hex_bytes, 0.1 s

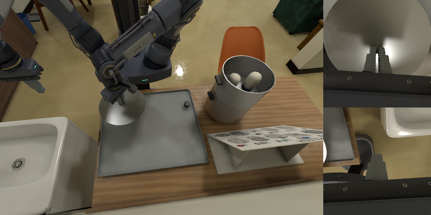R -449 445 338, 0 100 0, -99 0 -11, 0. L -174 558 354, 0 100 0, -52 0 -86, 5. Base. Camera 735, 1 86 51, 100 -1 0

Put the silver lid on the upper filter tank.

800800800800800800FFA88579470780080077CFFB800800800
